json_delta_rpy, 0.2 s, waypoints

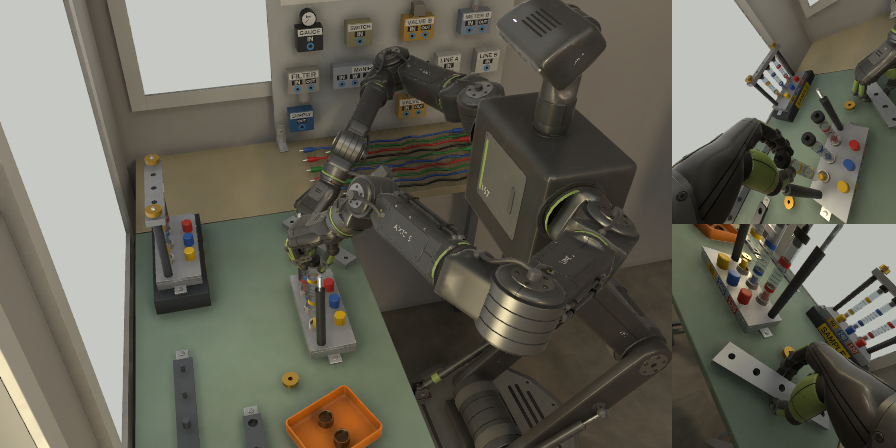R 403 -223 16, 3 2 -100, 86 51 4, 31, tips 15 22 124, 24 67 126, 6 68 125, -10 43 56, -22 42 51. L 466 47 193, 3 -2 -100, -78 62 -4, 13, tips 15 -32 124, 24 -60 125, 6 -61 124, -10 -43 56, -22 -41 51. Base. Camera 625 874 959, -18 -76 -63, -97 24 0

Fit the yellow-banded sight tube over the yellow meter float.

{"right": {"position": {"x": 0.1, "y": -0.1, "z": -0.2}, "rotation": {"roll": 0.0, "pitch": -0.1, "yaw": 0.0}, "grip": 0.17, "thumb": {"thumb_x": 2.2, "thumb_y": 20.8, "thumb_z": -5.0}, "index": {"index_x": -0.9, "index_y": -11.0, "index_z": -2.9}, "middle": {"middle_x": -0.8, "middle_y": -9.5, "middle_z": -3.2}, "ring": {"ring_x": -0.1, "ring_y": 0.3, "ring_z": -0.1}, "little": {"little_x": 0.5, "little_y": -0.4, "little_z": 0.4}}, "left": {"position": {"x": -3.2, "y": 0.6, "z": -7.3}, "rotation": {"roll": 0.1, "pitch": 0.3, "yaw": -0.1}, "grip": 0.00, "thumb": {"thumb_x": 2.1, "thumb_y": -16.4, "thumb_z": -5.2}, "index": {"index_x": -2.0, "index_y": 9.4, "index_z": -3.1}, "middle": {"middle_x": -0.4, "middle_y": 7.6, "middle_z": -3.0}, "ring": {"ring_x": -0.2, "ring_y": -0.4, "ring_z": -0.3}, "little": {"little_x": 0.5, "little_y": 0.1, "little_z": 0.4}}}
